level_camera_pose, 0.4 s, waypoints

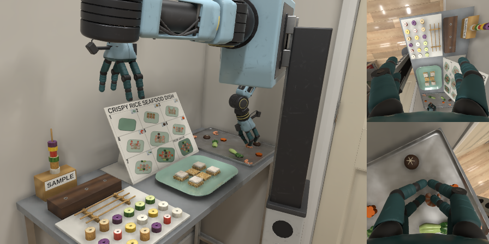R 344 511 1352, 38 91 18, 42 0 -91, 0, tips 19 -9 129, 19 7 128, -19 13 130, -19 -13 130. L -161 170 797, 0 100 0, -70 0 71, 112, tips 19 66 131, 19 -66 131, -19 -66 131, -19 66 131. Base. Camera 560, 1 30 95, 100 -4 0
R586628588538591518542500409000t500500500i500500500m500500500r500500500 L460542449500600500430500571112t500500500i500500500m500500500r500500500 B500500500

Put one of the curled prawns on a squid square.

R581622582542591508519500402000i500499499m500493498r500506498
